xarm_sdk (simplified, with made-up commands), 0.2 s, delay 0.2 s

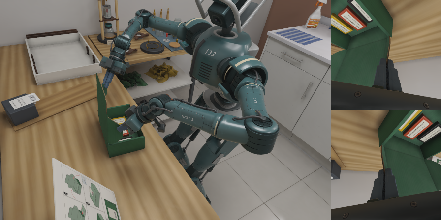R 535 -102 1008, 50 47 -73, -72 70 -4, 2. L 516 191 1008, 55 -40 -73, 63 78 5, 2. Base. Camera 602 814 1614, -29 -71 -64, -94 32 7
right.set_servo_cartesian([534.6, -101.8, 1008.5, -176.7, 43.3, -131.9])
right.set_gripper_position(13)
left.set_servo_cartesian([515.7, 190.9, 1007.8, 176.1, 43.1, 138.4])
left.set_gripper_position(13)
base.move(0.0, 0.0, 0.0)

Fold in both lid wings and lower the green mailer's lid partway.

right.set_servo_cartesian([514.3, -81.9, 1001.7, -177.8, 47.2, -157.7])
right.set_gripper_position(1)
left.set_servo_cartesian([498.4, 167.1, 1002.7, 177.2, 47.2, 164.3])
left.set_gripper_position(3)
